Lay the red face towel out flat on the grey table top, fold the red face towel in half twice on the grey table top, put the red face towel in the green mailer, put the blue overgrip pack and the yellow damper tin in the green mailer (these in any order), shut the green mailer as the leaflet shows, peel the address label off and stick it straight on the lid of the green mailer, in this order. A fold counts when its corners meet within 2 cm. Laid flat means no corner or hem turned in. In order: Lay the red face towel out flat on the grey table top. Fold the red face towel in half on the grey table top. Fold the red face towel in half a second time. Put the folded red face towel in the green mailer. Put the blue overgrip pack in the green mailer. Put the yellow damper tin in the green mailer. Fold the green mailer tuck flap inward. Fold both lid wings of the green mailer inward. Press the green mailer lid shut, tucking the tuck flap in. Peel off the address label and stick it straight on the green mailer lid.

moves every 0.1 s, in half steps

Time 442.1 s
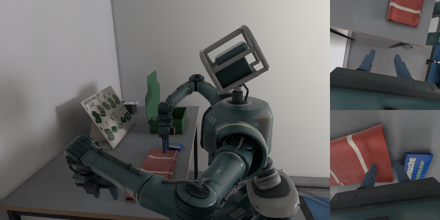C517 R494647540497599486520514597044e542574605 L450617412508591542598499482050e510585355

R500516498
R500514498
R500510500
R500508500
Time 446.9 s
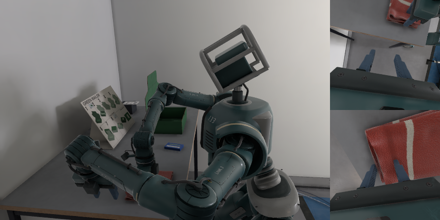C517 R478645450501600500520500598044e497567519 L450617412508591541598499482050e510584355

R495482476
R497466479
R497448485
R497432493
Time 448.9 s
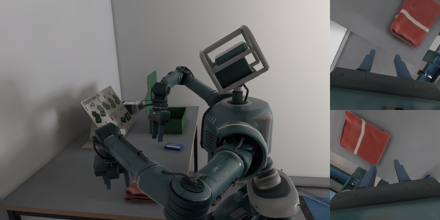C517 R487613506487597480447510584050e522560587 L457619430496595530599498517050e507582358

R520490601499484504500e580538582 L535512588482448496500
R519502588502504500500e569530559 L533512588484448496500
R520512576503522495500 L533510588484448496500
R520522566504538491500 L535510588482448496500
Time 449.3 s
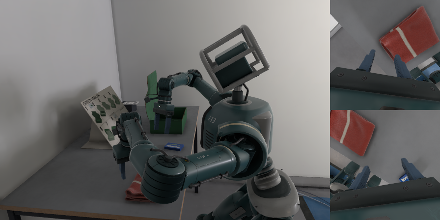C517 R490613523486597479445510583081e537567601 L463621447490598517587500549050e494574370

R519528562507546489500 L535510588482448496500
R519528560507548487500 L535508588482448498500
R520526558505550487500 L535508588482448498500e453456625
R520528558505550487500 L537510588482448498500e466458630
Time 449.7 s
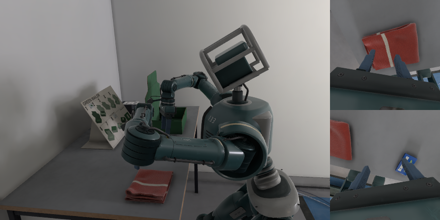C517 R495619538489599489481509598082e545571605 L472623469489599497559509581050e481565396

R520528558507550489500 L537510588484448498500
R520526558507550489500 L539508589484448496500
R522526558507548489500e536516512 L537508582484452496500
R522528558507548487500e534516512 L523506552490470498500
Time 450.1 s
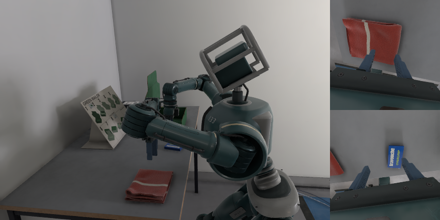C517 R500625550495600497519504598082e553575609 L481625488495598481525520595050e478561424

R519526551505546489500e531518509 L508502518
R511516531504528493500
R504504511502510498500
hold
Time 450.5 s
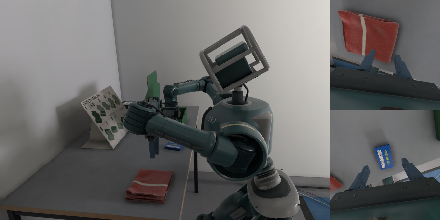C517 R503628558500600500540500592082e558578610 L482626490496598479520521596050e479561427

hold
R506530493500498500500 L503528503500504500500
R510562490500498498500 L507556506500506502500
R509572490500498498500 L506564508500506502500
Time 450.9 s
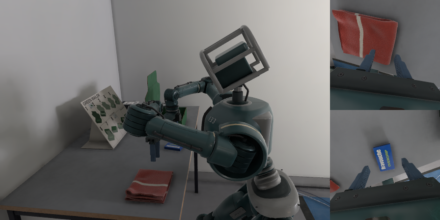C517 R504635557500600500540500592082e557580610 L483632490495598479523521595050e478564428

R508564492 L505558507502506500500
R506554493500498500500 L503554503
R503544497 L504548501500502500500e494518507
R500526498 L502528500
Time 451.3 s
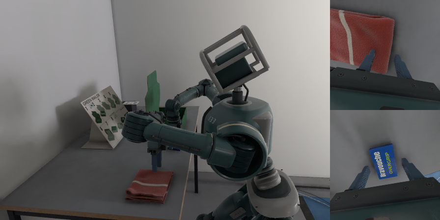C517 R505646555501600500539499592082e556583610 L483642491495598480525521595050e476569431

hold
hold
R500498500500500500465
hold
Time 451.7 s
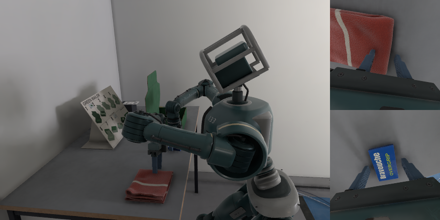C517 R505648555500600500539499592081e555583610 L484645491494598480526521594050e476570431

hold
hold
hold
hold
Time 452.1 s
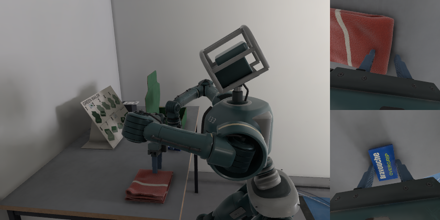C517 R505648555500600500539499592053e555583610 L484644491494598480526521594050e476570431

hold
R500500500500500500493
R500500500500500500504
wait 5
L500506500
L500518500
L500524500
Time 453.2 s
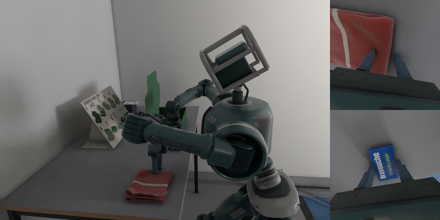C517 R505648555500600500539499592053e555583610 L484647491494598480526521594050e476571431

L500520498
L500516498
L500512498
L499510496498500500492
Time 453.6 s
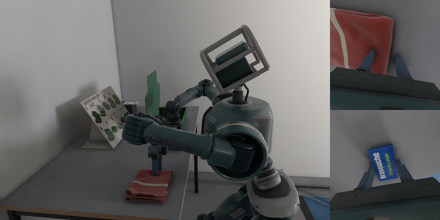C517 R505648555500600500539499592053e555583610 L483648491494598481525520595050e475572431

L499508494494500501500
L498506489487500501483
L497504487485500503500
L497504487485500505490
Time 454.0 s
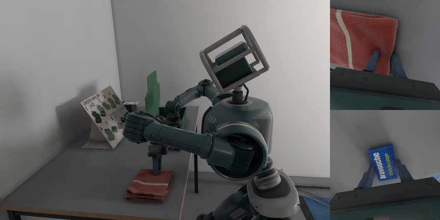C517 R505648555500600500539499592053e555583610 L483648490492596473525528593029e476571434

L497504487481500504500
L498502489485500503490
L496502489491500502500
L498502491498500502491
